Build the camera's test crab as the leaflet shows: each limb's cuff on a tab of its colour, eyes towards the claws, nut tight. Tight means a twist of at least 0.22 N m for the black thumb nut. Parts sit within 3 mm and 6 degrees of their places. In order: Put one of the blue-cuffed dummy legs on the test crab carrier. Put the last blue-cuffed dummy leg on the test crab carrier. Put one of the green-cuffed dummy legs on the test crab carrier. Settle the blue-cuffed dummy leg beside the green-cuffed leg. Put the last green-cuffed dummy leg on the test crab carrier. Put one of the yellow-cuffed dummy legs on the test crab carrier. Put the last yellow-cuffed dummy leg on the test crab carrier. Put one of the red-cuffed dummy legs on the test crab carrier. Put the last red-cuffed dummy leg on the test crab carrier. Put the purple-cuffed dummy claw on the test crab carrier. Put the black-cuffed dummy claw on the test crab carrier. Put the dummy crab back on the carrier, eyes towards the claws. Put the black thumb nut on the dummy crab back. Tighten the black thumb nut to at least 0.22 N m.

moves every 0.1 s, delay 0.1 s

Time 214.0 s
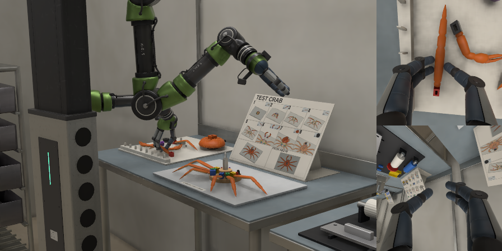C511 R571554669571571494502506600025t500479645i512520647m488521647e462566695 L467632819481597517580506560016t500517646i512483647m488484647e382566773

Lt500494500i500505500m500503500
Lt500500499i500502500m500500499
Lt500492496i500506497m500508497
Lt500484492i500512494m500514494
Lt500478489i500516492m500518492
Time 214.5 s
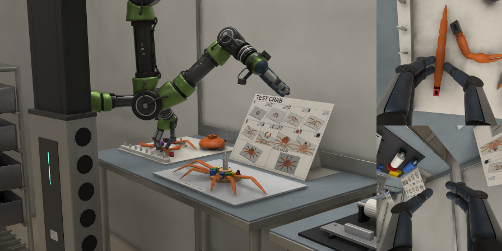C511 R571554669571571494502506600025t500479645i512520647m488521647e462566695 L467632819481597517580506560013t500515646i512486647m488485647e382566773

hold
Li500515494m500517493
Lt500480491
hold
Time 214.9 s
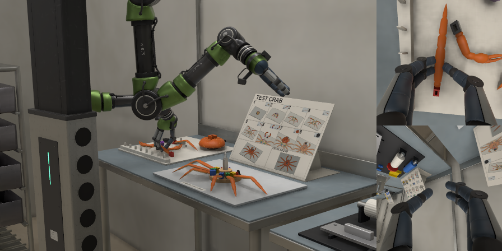C511 R571554669571571494502506600025t500479645i512520647m488521647e462566695 L467632819481597517580506560010t500514644i512487646m488486646e382566773

hold
L499488500
L500477498500500499500
L505466490500502495500
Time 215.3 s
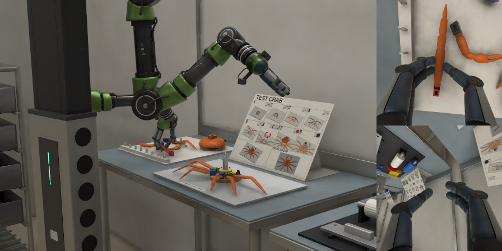C511 R571554669571571494502506600025t500479645i512520647m488521647e462566695 L467630819481597517580506560010t500514645i512486646m488486647e382566773

L511463479500504489500
L519471467500506478500
L525482457499508469500
L528492453498510462500
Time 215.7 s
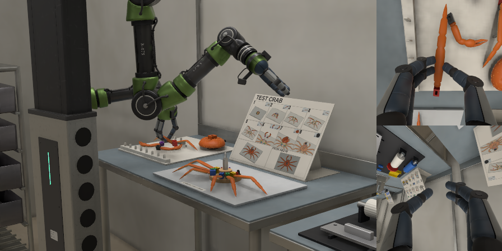C511 R571554669571571494502506600025t500479645i512520647m488521647e462566695 L472619811497598518582493556010t500514645i512486646m488486647e377566772

L530497451497511460500
L531499449495512464500
L534500446494513471500
L537501442494513481500
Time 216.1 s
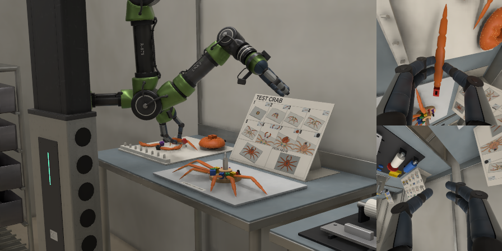C511 R571554669571571494502506600025t500479645i512520647m488521647e462566695 L484618795539591513578460547010t500513645i512486646m488486647e364564771

L541501439496513490500
L544500438498512501500
L544500440500511511500
L542499443503509523500
